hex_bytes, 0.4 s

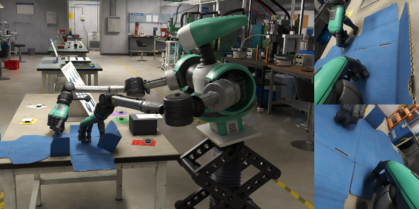R -421 494 1653, -14 99 -7, -2 -8 -100, 29, tips 16 16 107, 16 78 107, 6 44 74, -10 40 66, -21 39 60. L -243 478 1511, -1 100 0, 75 1 -66, 63, tips 14 -6 123, 21 -83 125, 4 -84 125, -13 -86 122, -27 -88 109. Base. Camera 494, 1 20 98, 100 -3 0

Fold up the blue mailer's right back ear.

7FF80580C800800800B328008008008008008008008008008008008008008008008008008008008008005F3800800800800800800800800800800800800800800800800800800
